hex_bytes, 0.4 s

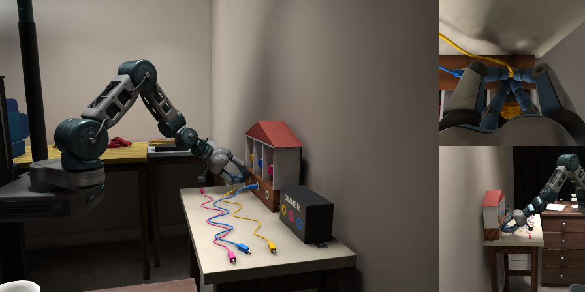R 92 312 1167, 81 56 16, 25 -59 77, 5, tips 0 -19 154, 16 0 155, 0 5 157, -11 0 158. Base. Camera 371, 0 17 99, 100 0 0

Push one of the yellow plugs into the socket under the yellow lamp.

7E081683F7A87AF7EFFFF8007F88147F08337EC800800800800800800800800800
